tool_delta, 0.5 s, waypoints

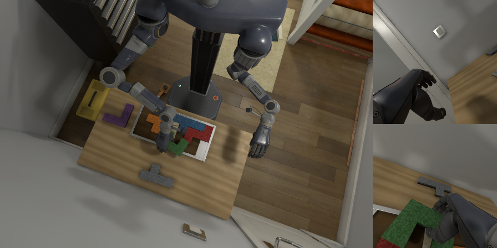R -90 1072 92, 20 97 -13, -53 0 -85, 42, tips 14 16 124, 20 73 125, 4 74 125, -13 74 121, -28 87 110. L 342 985 65, -18 80 -57, 28 60 75, 68, tips 15 -6 124, 21 -88 126, 4 -88 125, -13 -89 121, -28 -91 108. Base. Camera 1956, 0 98 20, 100 -1 0

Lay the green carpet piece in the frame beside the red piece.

R562470530507500474485t501540486i500476493m501488497r500495499l500501500 L499500500500500500501t500500500i500500500m500500500r500500500l500500500 B500500500
